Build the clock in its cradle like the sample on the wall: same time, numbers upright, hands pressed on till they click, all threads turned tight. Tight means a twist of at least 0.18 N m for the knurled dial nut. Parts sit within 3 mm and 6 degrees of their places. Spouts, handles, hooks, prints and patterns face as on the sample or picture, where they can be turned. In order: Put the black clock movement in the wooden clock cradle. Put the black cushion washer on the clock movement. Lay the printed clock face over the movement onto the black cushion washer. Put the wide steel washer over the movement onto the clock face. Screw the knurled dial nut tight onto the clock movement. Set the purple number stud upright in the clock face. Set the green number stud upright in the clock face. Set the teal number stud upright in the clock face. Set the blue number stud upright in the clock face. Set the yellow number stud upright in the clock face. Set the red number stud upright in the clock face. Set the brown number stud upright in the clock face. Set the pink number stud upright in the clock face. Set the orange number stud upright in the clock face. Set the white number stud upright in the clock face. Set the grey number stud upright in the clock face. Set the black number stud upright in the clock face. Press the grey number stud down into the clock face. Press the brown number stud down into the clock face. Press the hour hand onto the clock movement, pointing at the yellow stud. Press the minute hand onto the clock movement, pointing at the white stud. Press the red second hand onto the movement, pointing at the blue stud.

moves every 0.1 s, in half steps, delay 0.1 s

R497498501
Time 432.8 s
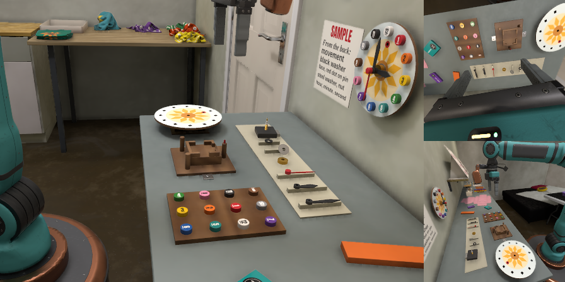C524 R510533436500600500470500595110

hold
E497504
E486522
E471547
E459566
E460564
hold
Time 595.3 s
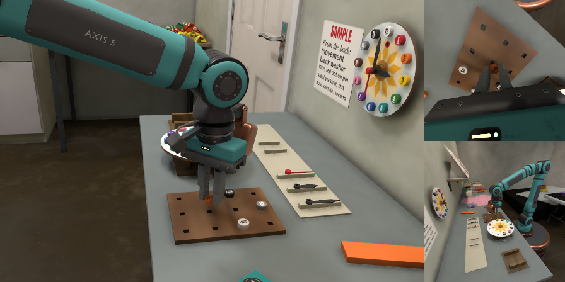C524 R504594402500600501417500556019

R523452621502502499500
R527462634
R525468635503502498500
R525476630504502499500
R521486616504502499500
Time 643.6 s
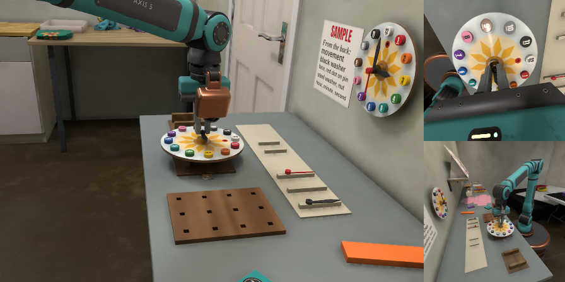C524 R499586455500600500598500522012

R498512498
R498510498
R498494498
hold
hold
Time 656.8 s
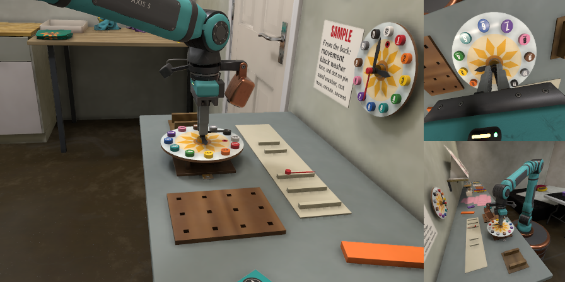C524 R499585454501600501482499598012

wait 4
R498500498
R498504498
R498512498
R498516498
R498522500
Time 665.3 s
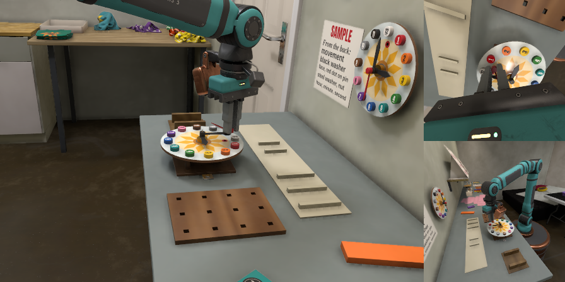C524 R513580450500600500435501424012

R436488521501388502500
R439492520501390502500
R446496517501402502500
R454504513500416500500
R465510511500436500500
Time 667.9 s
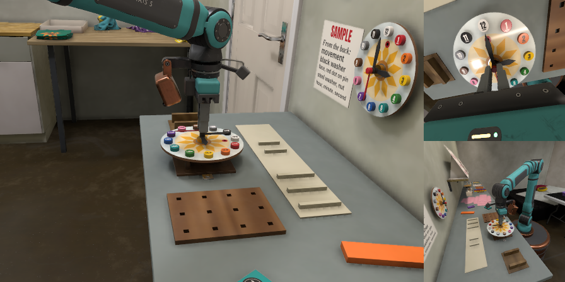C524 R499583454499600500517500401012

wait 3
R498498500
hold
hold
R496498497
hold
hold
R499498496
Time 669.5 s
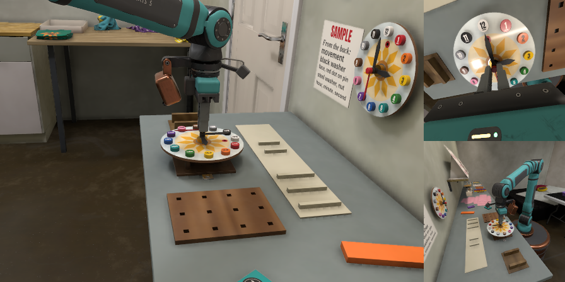C524 R499583454499600500517500401012

R498502498
R498504498
R498502498
hold
hold
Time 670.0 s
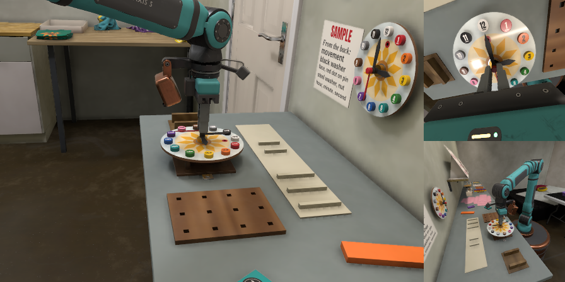C524 R499584454499600500517500401012

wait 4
R498500498
R498506498
R498512498
R498518498
R498522498
R498524498
R498526498
R498528498
hold
hold
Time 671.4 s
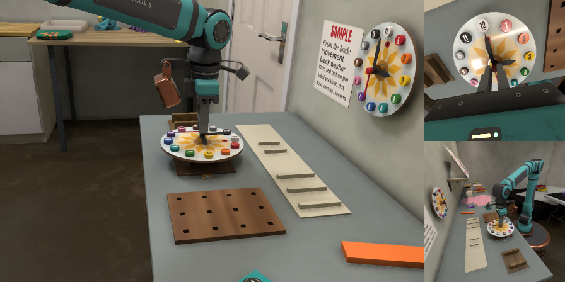C524 R499584454500600501517501401012

hold
R498520498
R498510498
R498502498
R498498498
R498496498
R498494498
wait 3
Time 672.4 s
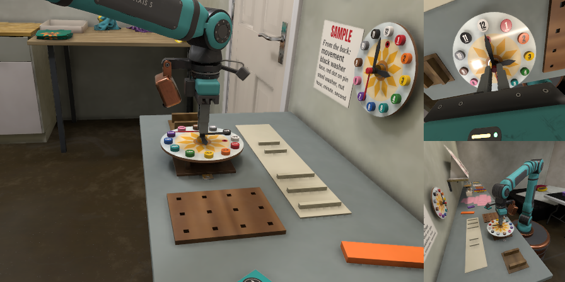C524 R499584454499600500517500401012

R496496497
R498498498500500500510
R498500498500500500509
R498500498
hold
R498496498
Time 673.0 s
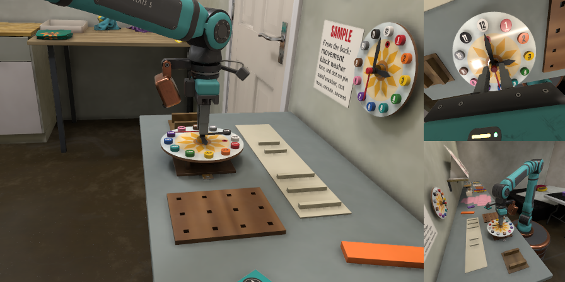C524 R499584454499600500517500401021

R498488498
R498474498500500500510
R498450498
R498426498500500500522
R498408498
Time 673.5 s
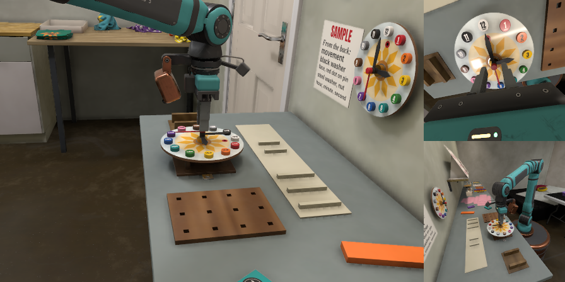C524 R499579454499600500517500401049

R498402498500500498510
R498412498
R498428498
R498450498
R500470498
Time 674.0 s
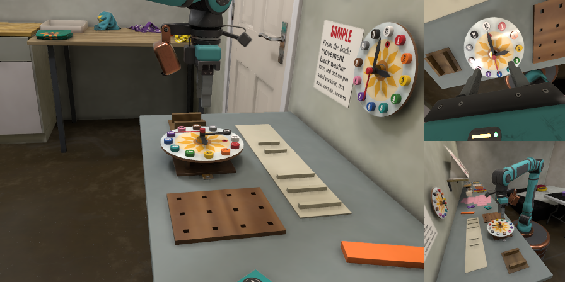C524 R498564454500600500517500401059

hold
hold
hold
hold
hold
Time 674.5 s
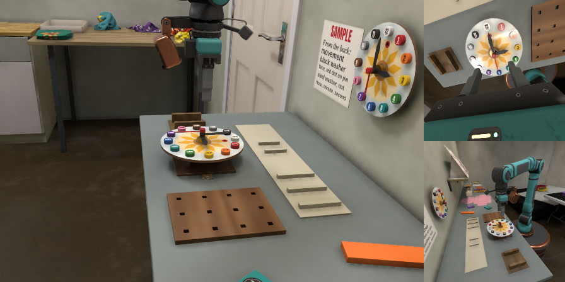C524 R499562454500600500517500401059

hold
hold
hold
hold
hold
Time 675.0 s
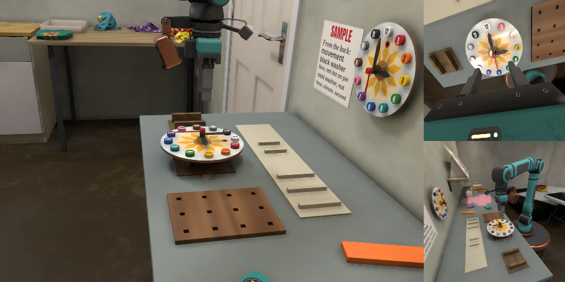C524 R499562454500600500517500401059

done
